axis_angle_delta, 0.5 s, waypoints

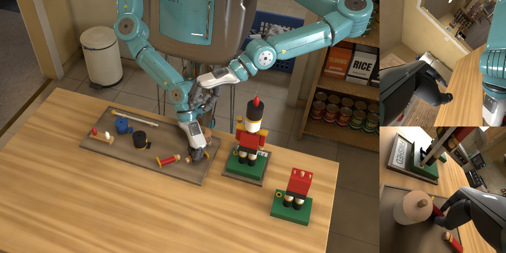R 452 168 913, 12 -10 -99, 64 77 0, 4, tips 15 33 124, 16 58 125, 6 44 69. L 468 191 1169, 34 -23 -91, -59 70 -39, 16, tips 15 -25 124, 16 -68 125, 6 -44 74. Base. Camera 1231 488 1972, -62 -27 -73, -39 92 -1

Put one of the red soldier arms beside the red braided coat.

right position: -1.3 -2.5 0.8; rotation: 0.62 0.77 0.11 8.2; gripper: 0.0; thumb: 0.1 1.2 -0.4; index: 0.2 -1.3 -0.4; middle: 0.0 0.0 -0.5
left position: -1.7 -4.3 1.6; rotation: -0.76 0.14 0.63 3.4; gripper: 1.6; thumb: 0.0 0.0 0.0; index: 0.0 0.1 0.0; middle: 0.0 0.0 0.0
